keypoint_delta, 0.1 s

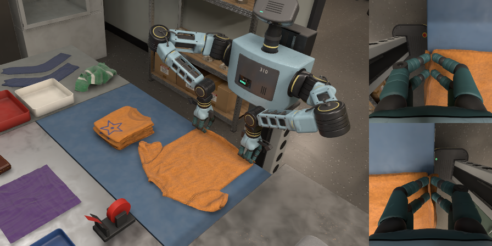R 149 976 1267, 6 100 7, 70 -9 70, 0, tips 18 -9 130, 19 7 129, -19 8 130, -19 -7 130. L 333 976 1082, 7 100 7, -70 9 -70, 0, tips 19 9 130, 19 -7 129, -19 -8 129, -19 8 129. Base. Camera 994, 4 60 80, 100 -7 0

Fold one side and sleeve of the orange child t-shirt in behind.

R503500503504499503504498503t500495501i500506501m500505501r500494501 L504499503502501503502500503t499505501i500494501m500494501r500506501 B500500500
